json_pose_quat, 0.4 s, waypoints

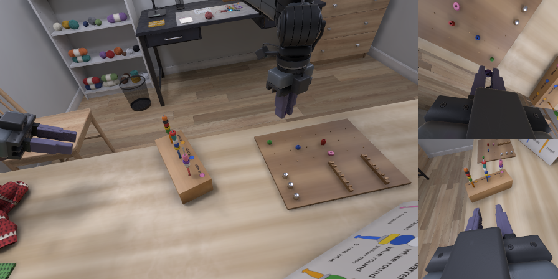R 210 -225 191, 6 85 -52, 100 -7 0, 30. L 257 304 145, 0 0 -100, 18 -98 0, 15. Base. Camera 648 17 512, -70 14 -70, 29 95 -10
{"right": {"position": [0.210, -0.225, 0.191], "rotation": [0.331, -0.639, -0.595, -0.358], "gripper": 0.030}, "left": {"position": [0.257, 0.304, 0.145], "rotation": [0.002, -0.996, -0.088, 0.000], "gripper": 0.015}, "base": [0.000, 0.000, 0.000]}

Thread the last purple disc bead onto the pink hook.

{"left": {"position": [0.271, 0.207, 0.175], "rotation": [0.000, -0.993, -0.121, -0.001], "gripper": 0.000}}
